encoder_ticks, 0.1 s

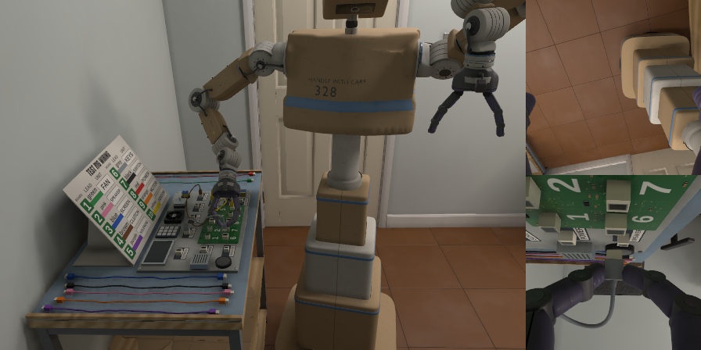R joints -13 61 -46 112 24 -22 -42, 363 -341 69, 80 17 -57, -21 98 0, 10, tips 0 -13 147, 0 13 146. L joints 143 35 -122 104 -84 40 -122, 360 303 416, 0 0 -100, 0 -100 0, 126, tips 0 75 146, 0 -74 147. Torso joints 660. Base. Camera 1364 98 772, -86 -26 -45, -27 96 -5
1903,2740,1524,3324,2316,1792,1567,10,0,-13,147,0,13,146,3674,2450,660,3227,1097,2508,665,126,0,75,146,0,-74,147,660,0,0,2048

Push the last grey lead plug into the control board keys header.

1903,2731,1521,3300,2317,1822,1568,0,0,3,140,0,-10,135,3674,2450,660,3227,1097,2508,665,126,0,75,146,0,-74,147,660,0,0,2048
